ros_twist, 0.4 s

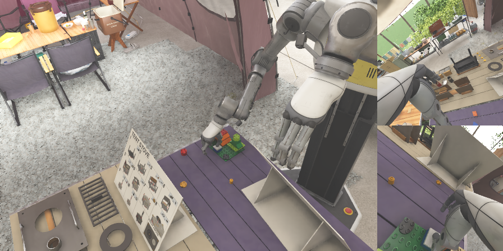R 377 -419 40, 1 0 -100, 98 -20 1, 38, tips 13 14 126, 16 90 130, 7 47 80, -11 44 71. L 657 47 624, 0 0 -100, -100 0 0, 104, tips 9 10 133, 25 -112 135, 7 -113 135, -11 -113 131. Base. Camera 1090 192 1057, -51 -54 -67, -68 73 -7

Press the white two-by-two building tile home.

right_twist: {linear: {x: 0.001, y: 0.001, z: 0.018}, angular: {x: 0.00, y: 0.00, z: 0.00}}
right_gripper: {position: 0.041}
right_thumb: {thumb_x: 0.000, thumb_y: 0.000, thumb_z: 0.000}
right_index: {index_x: 0.000, index_y: 0.000, index_z: 0.000}
right_middle: {middle_x: 0.000, middle_y: 0.000, middle_z: 0.000}
right_ring: {ring_x: 0.000, ring_y: 0.000, ring_z: 0.000}
left_twist: {linear: {x: 0.001, y: 0.001, z: -0.001}, angular: {x: 0.00, y: 0.00, z: 0.00}}
left_gripper: {position: 0.104}
left_thumb: {thumb_x: 0.000, thumb_y: 0.000, thumb_z: 0.000}
left_index: {index_x: 0.000, index_y: 0.000, index_z: 0.000}
left_middle: {middle_x: 0.000, middle_y: 0.000, middle_z: 0.000}
left_ring: {ring_x: 0.000, ring_y: 0.000, ring_z: 0.000}
cmd_vel: {linear: {x: 0.000, y: 0.000}, angular: {z: 0.000}}
